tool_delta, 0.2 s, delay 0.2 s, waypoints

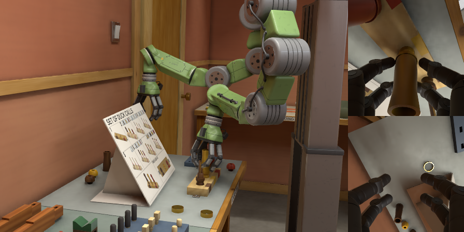R -104 286 1801, -3 100 0, 84 2 -54, 45, tips 18 -30 147, 18 30 147, -18 31 147, -18 -31 147. L 114 412 1499, -20 97 -15, 65 2 -76, 35, tips 19 26 146, 18 -24 146, -18 -10 142, -18 11 141. Base. Camera 1301, 0 15 99, 100 -3 0

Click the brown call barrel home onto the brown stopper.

R490429514507494529499t500500500i500500500m500500500r500500500 L496499484501501500513t500506501i500491501m500479505r500520505 B500500500
